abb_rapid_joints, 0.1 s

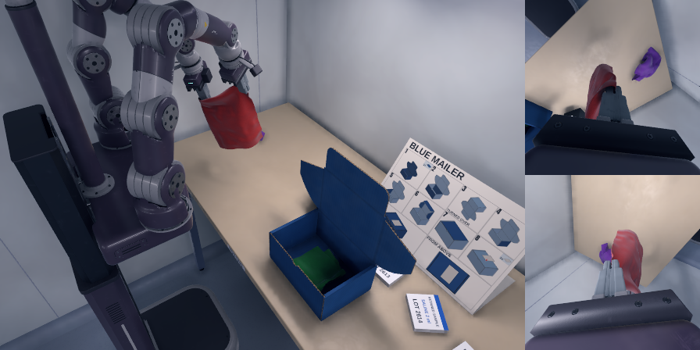R joints -35 12 2 104 0 36 -83, 436 70 385, 36 24 -90, -80 -41 -43, 2. L joints 2 -5 12 130 -5 28 -43, 364 209 304, 25 5 -97, 68 70 21, 2. Torso joints 811. Base. Camera -64 -870 951, 38 65 -66, 85 -53 -3
T_ROB_R: MoveAbsJ [-34.7,11.7,2.4,104.4,-0.4,35.8,-82.8], vmax, fine, tool0;
T_ROB_R: g_MoveTo 1.8;
T_ROB_L: MoveAbsJ [2.1,-5.4,12.3,130.4,-4.6,28.2,-43.4], vmax, fine, tool0;
T_ROB_L: g_MoveTo 2.3;
Set_torso [811.0];
Set_base [0.0,0.0,0.0];

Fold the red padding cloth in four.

T_ROB_R: MoveAbsJ [-34.7,11.6,2.4,104.5,-0.4,35.8,-82.9], vmax, fine, tool0;
T_ROB_R: g_MoveTo 0.4;
T_ROB_L: g_MoveTo 3.1;
Set_base [0.0,0.1,0.0];
